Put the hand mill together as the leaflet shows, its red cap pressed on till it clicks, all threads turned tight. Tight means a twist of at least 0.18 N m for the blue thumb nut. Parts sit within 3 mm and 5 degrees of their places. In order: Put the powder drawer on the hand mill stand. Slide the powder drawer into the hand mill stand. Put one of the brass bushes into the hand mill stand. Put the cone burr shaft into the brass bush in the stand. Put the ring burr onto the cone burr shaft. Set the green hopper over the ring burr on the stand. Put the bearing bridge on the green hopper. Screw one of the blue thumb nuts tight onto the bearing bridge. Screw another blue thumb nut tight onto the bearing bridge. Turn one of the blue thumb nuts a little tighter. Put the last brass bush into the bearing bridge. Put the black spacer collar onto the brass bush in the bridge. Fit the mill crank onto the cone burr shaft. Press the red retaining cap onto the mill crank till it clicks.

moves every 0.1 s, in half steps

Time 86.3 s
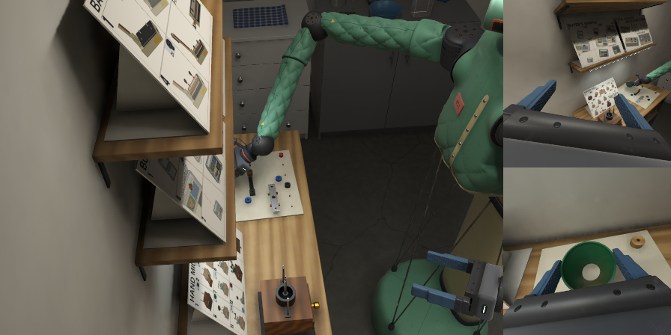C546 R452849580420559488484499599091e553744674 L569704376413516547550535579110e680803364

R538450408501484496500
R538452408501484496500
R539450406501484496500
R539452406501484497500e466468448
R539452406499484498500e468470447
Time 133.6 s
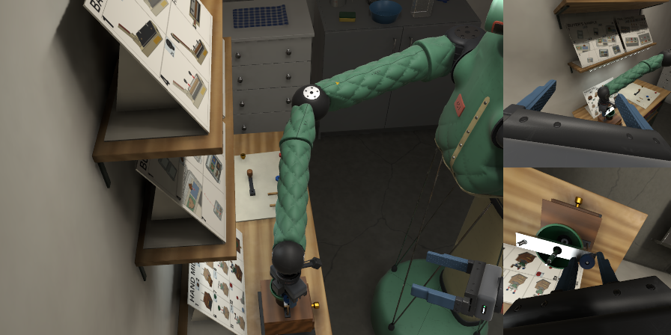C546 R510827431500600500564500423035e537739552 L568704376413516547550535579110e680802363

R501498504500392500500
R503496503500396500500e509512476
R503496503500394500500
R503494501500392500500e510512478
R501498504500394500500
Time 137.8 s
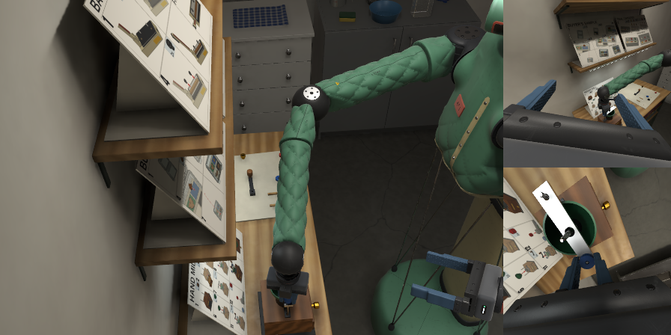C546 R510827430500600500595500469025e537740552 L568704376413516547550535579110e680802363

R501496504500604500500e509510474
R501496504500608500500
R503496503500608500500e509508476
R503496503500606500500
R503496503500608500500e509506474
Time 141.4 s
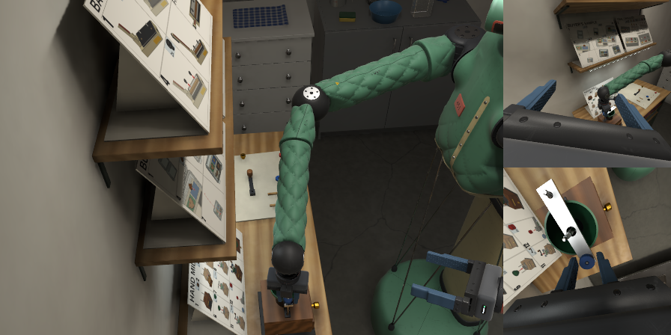C546 R510826431500600500600500493035e537740552 L568704376413516547550535579110e680802363

R501496502500394500500
R503496501500396500500e510512478
R503498503500394500500
R503496503498392501500e508510479
R501496504498394501500
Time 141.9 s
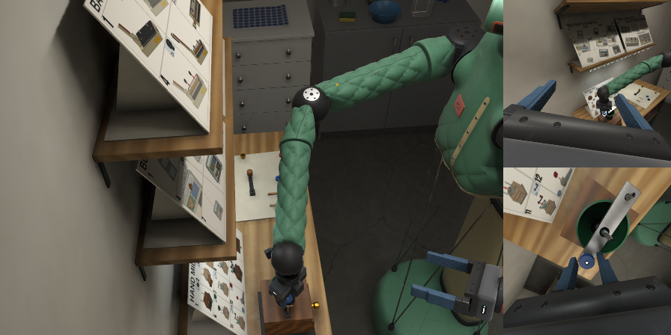C546 R510827431501600500559499580035e537740552 L568704375413516547550535579110e680802363

R501494504499394503500
R503498503501394502500e509512476
R503498503500392500500
R503496501500396500500e509512476
R501496502500392500500
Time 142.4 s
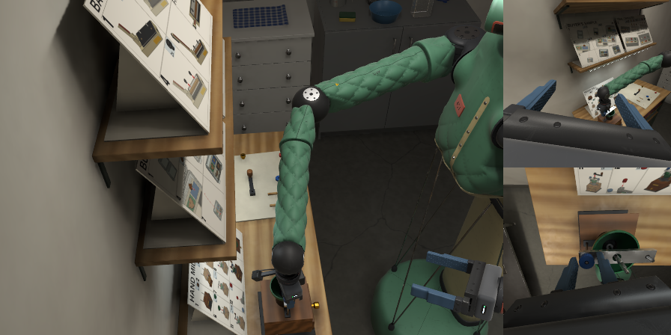C546 R510827431500600500464500593035e537741552 L568704376413516547550535579110e680802363

R503496503500394500500e509510482
R504498505500396500500
R501496504500420500500
R503496501500460500500
hold
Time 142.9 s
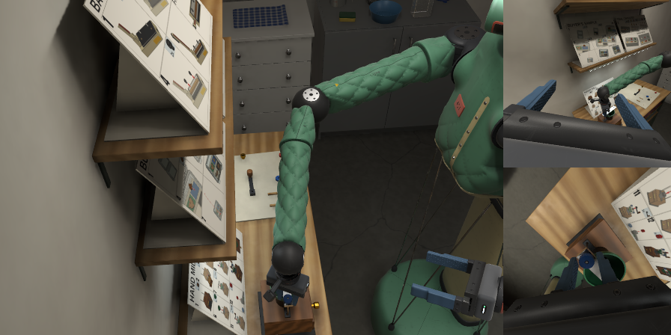C546 R510826431500600500409500541035e537742552 L568704376413516547550535579110e680802363

R503496503
R501496504498502501465
hold
R503498503500500500500
Re510504478
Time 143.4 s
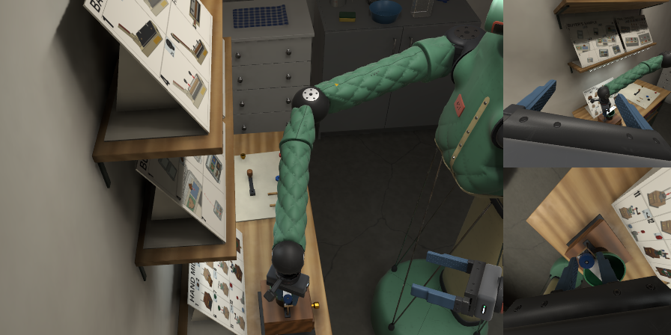C546 R510827431500600500409500541035e537742553 L568704376413516547550535579110e680802363

hold
hold
hold
hold
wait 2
R501494502500544500500
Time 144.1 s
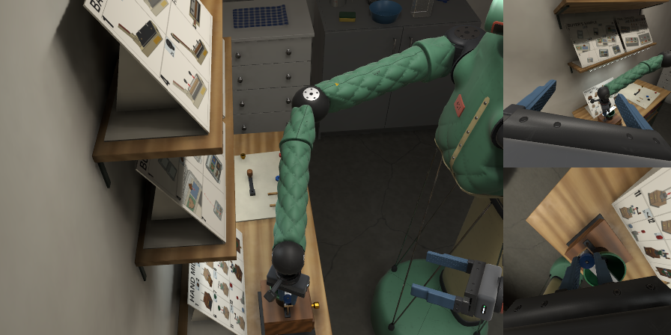C546 R510827431500600500409500541026e537741552 L568704376413516547550535579110e680802363

R501494502500590500500e510510478
R501494502500606500500
R501494502500608500500e510508478
R501494504500608500500
R501494504500610500500e508508480
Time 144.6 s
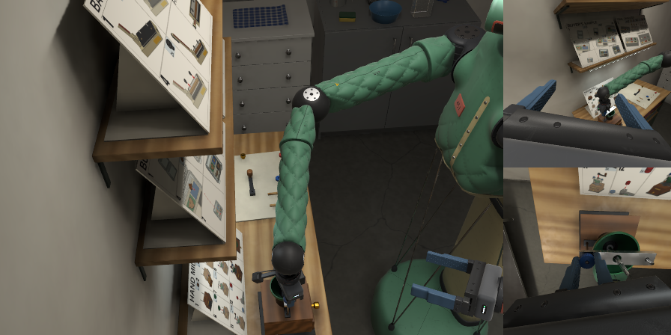C546 R510827431500600500478500598026e537741552 L568704376413516547550535579110e680802363

R501494504500608500500
R501494504501606502500e509506476
R501494504501606502500
R501494504500606500500e509508474
R501494504500606500500
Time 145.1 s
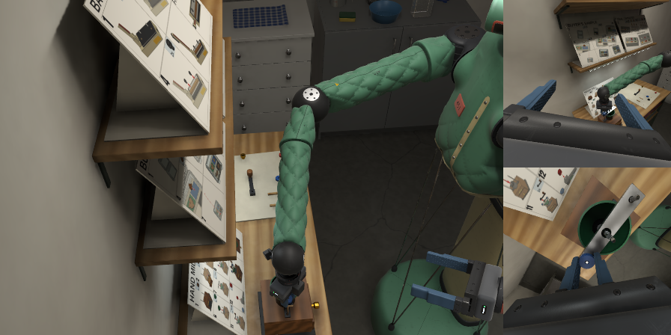C546 R510827430500600500571500571026e537740552 L568704376413516547550535579110e680802363

R501494504500608500500e508506480
R502494506500604500500
R502494506500606500500e508508479
R502494506502608499500
R502494506502606499500e510508474
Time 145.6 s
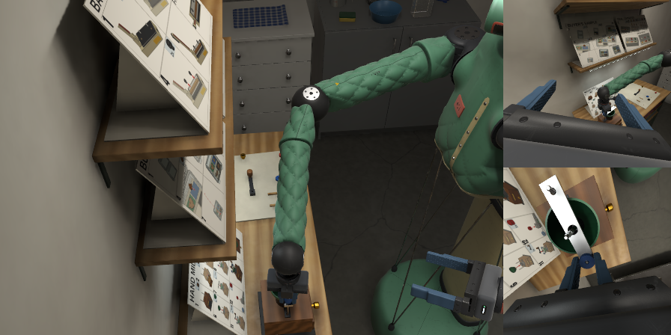C546 R510827430500600500598500478026e537740552 L568704375413516547550535579110e680802363

R504494505500606500500
R504494505500608500500e509504474
R504494505500606500500
R504494505502608499500
R504494505502606499500e510510474
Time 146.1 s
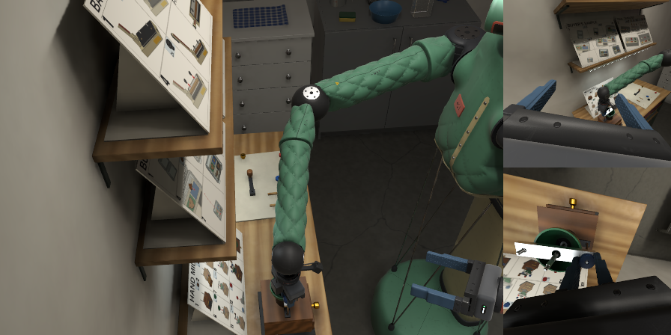C546 R510827430500600500534500406026e537739552 L568704376413516547550535579110e680802363

R504494505500608500500
R503494503500606500500e510504478
R503494503500604500500
R503494503500604500500
R503494503500606500500e509506476
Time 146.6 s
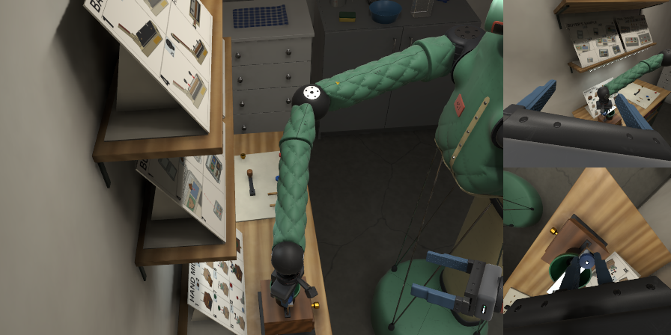C546 R510827431500600500439500421026e537739552 L568704376413516547550535579110e680802363

R503494503500608500500
R503494503500598500500
R503494503500562500500e509508474
hold
hold
